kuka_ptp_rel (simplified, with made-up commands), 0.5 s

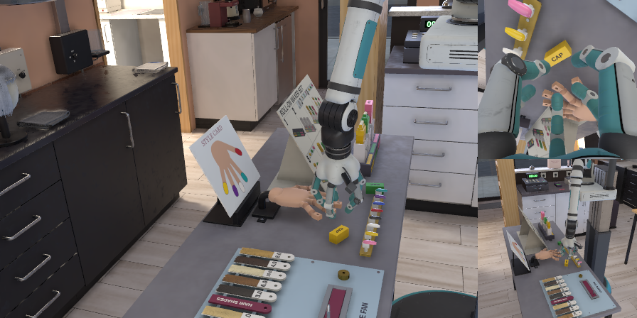R joints -62 62 99 -13 28 95, 301 401 111, 3 -17 -98, 94 -34 9, 41, tips 0 -28 147, 39 -12 147, 17 23 146, -17 23 146, -39 -12 146. Torso joints 949. Base. Camera -14 1474 725, 44 -80 -40, -89 -45 -6

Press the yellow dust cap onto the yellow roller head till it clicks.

PTP_REL {A1 0.15, A2 5.91, A3 -3.88, A4 -0.99, A5 -1.98, A6 0.95}
